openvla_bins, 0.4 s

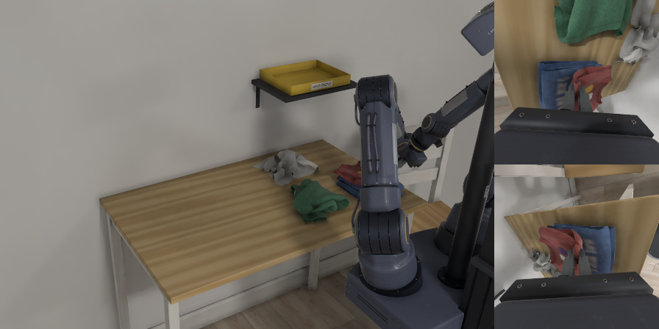R 501 8 1904, -43 59 69, 35 81 -47, 7. L 406 32 1852, -17 52 84, -49 -78 38, 7. Base. Camera 985, 2 -88 -47

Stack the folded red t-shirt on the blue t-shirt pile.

136 151 125 136 127 133 13 136 151 125 133 124 131 13 128 128 128
